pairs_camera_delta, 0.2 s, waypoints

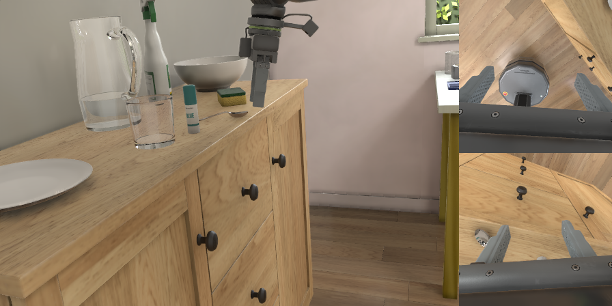R 54 -108 931, -10 97 23, 3 23 -97, 70. L -60 -157 428, 9 96 28, -37 -23 90, 110. Camera 462, -9 -96 -28

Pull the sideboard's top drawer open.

R: position x=+14 y=+47 z=+19 rotation rx=-1.4 ry=+6.6 rz=+6.6 | L: position x=+0 y=+0 z=+0 rotation rx=+0.0 ry=+0.0 rz=+0.1
